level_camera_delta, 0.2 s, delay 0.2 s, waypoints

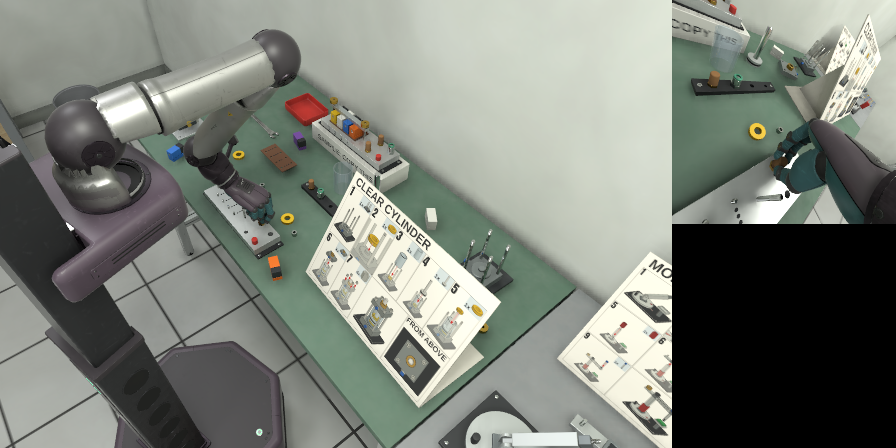R -200 957 868, 4 100 -1, 95 -4 -31, 6, tips 14 35 124, 24 56 125, 6 56 125, -10 41 57, -22 41 52. Base. Camera 1009, 0 75 66, 100 0 0

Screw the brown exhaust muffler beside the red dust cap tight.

R499499500500625501494t505524490i498490496m500492496r500500500l500500499 B500500500
